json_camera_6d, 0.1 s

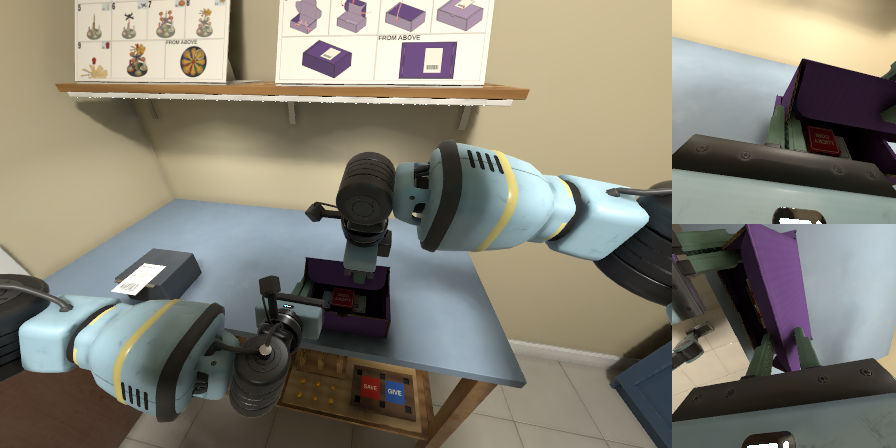R 49 89 449, 4 65 76, 18 -76 63, 30. L -62 127 490, 18 -33 93, 98 11 -15, 2. Base. Camera 468, 0 -83 -56
{"right": {"position": [0.049, 0.089, 0.449], "rotation": [-0.983, -0.109, 0.150, 0.180, -0.755, 0.630], "gripper": 0.030}, "left": {"position": [-0.062, 0.127, 0.490], "rotation": [0.054, -0.937, -0.345, 0.982, 0.112, -0.152], "gripper": 0.002}, "base": [0.000, 0.000, 0.000]}

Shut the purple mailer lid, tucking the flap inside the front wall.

{"right": {"position": [0.049, 0.090, 0.451], "rotation": [-0.982, -0.117, 0.151, 0.186, -0.756, 0.628], "gripper": 0.029}, "left": {"position": [-0.061, 0.127, 0.488], "rotation": [0.047, -0.935, -0.352, 0.980, 0.111, -0.163], "gripper": 0.022}, "base": [0.000, 0.000, 0.000]}
